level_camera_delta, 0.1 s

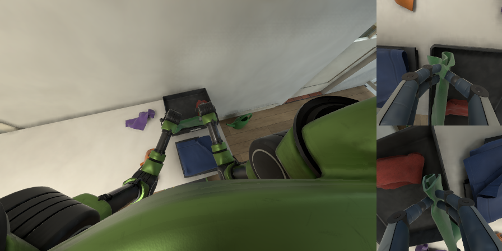R 95 806 451, 0 100 0, 6 0 -100, 2, tips 0 -19 144, 12 0 146, -12 1 146. L -98 806 399, 0 100 0, -25 0 97, 3, tips 0 16 144, 12 -4 147, -12 -3 146. Base. Camera 955, 0 90 44, 100 0 0

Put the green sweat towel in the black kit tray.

R503531494500500500498t500521491i500482490m500485492 L503532494500500500497t500478489i500519490m500517491 B500500500
